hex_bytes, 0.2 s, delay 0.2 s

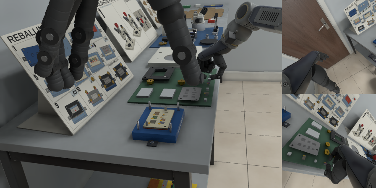R 191 366 880, -2 100 1, -85 -2 53, 3, tips 18 34 107, 18 61 108, 6 43 74, -10 40 66, -21 39 59. L -20 88 247, 0 100 0, 96 0 -29, 96, tips 15 12 123, 21 -106 124, 4 -106 125, -13 -107 122, -28 -104 102. Base. Camera 390, -4 41 91, 100 9 0

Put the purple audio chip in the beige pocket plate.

7F47FD822800800800F6C800800800800800800800800800800800800800800800800800800800800800000800800800800800800800800800800800800800800800800800800
